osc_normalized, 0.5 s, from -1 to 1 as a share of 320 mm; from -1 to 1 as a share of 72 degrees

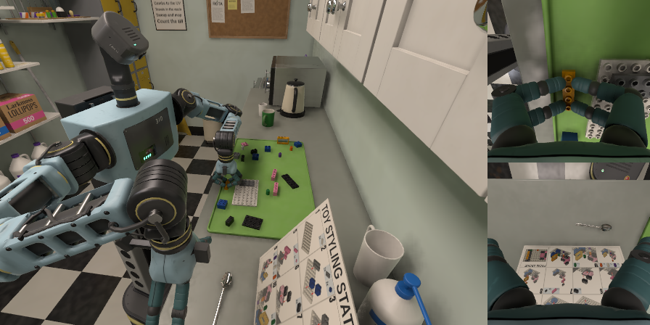R 466 -352 222, 0 0 -100, -25 97 0, 112, tips 19 -95 113, 19 94 113, -19 94 113, -19 -94 113. L 293 173 6, 0 0 -100, 96 28 0, 5, tips 19 11 109, 19 -11 109, -19 -11 109, -19 11 109. Base. Camera 646 -520 636, -31 77 -55, 93 37 0

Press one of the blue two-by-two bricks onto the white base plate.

[0.000, 0.001, 0.000, 0.000, 0.000, 0.000, -1.00, 0.000, 0.000, 0.000, 0.000, 0.000, 0.000, 0.000, 0.000, 0.000, 0.000, 0.000, 0.000, 0.148, 0.333, 0.030, 0.003, -0.003, -0.403, 1.00, 0.000, 0.000, 0.000, 0.000, 0.000, 0.000, 0.000, 0.003, -0.002, 0.000, -0.003, -0.003, 0.000, 0.000, 0.000]
